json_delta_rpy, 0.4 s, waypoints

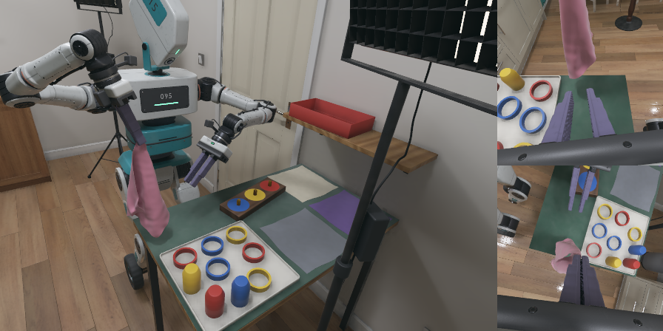R 492 -217 381, 14 31 -94, 97 15 19, 2. L 475 -55 184, 13 -73 -67, -98 -18 0, 24. Base. Camera 1251 -425 723, -69 55 -48, 59 80 8

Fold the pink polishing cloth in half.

{"right": {"position": {"x": -0.3, "y": -0.1, "z": 0.1}, "rotation": {"roll": 0.0, "pitch": 0.0, "yaw": 0.1}, "grip": 0.00}, "left": {"position": {"x": 0.2, "y": -0.2, "z": -0.1}, "rotation": {"roll": 0.1, "pitch": 0.1, "yaw": 0.1}}}
